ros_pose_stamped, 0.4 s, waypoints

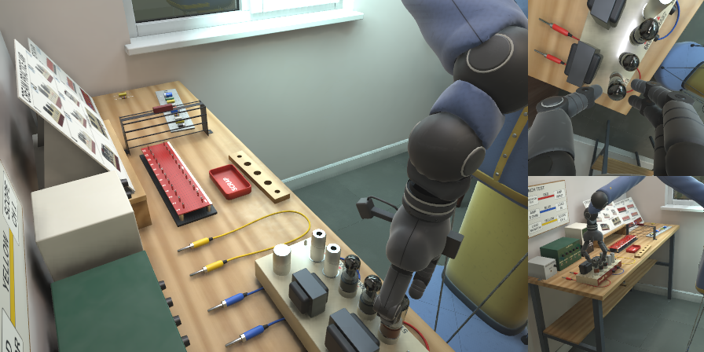R 712 281 149, -1 -2 -100, -89 -45 1, 46, tips 0 -35 176, 15 34 178, -15 33 178. Base. Camera 1053 538 632, -35 -75 -57, -90 43 -1
pose: {position: {x: 0.7123, y: 0.2807, z: 0.1494}, orientation: {x: 0.850, y: -0.526, z: 0.002, w: 0.010}}
gripper: {position: 0.0458}
thumb: {thumb_x: 0.0000, thumb_y: -0.0348, thumb_z: 0.1765}
index: {index_x: 0.0152, index_y: 0.0339, index_z: 0.1777}
middle: {middle_x: -0.0152, middle_y: 0.0331, middle_z: 0.1776}
base: {forward: 0.0000, left: 0.0000, turn_left: 0.000}

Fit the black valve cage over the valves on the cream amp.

pose: {position: {x: 0.7222, y: 0.2251, z: 0.1799}, orientation: {x: 0.863, y: -0.504, z: 0.006, w: -0.001}}
gripper: {position: 0.0315}
thumb: {thumb_x: 0.0000, thumb_y: -0.0265, thumb_z: 0.1764}
index: {index_x: 0.0152, index_y: 0.0270, index_z: 0.1776}
middle: {middle_x: -0.0152, middle_y: 0.0262, middle_z: 0.1776}
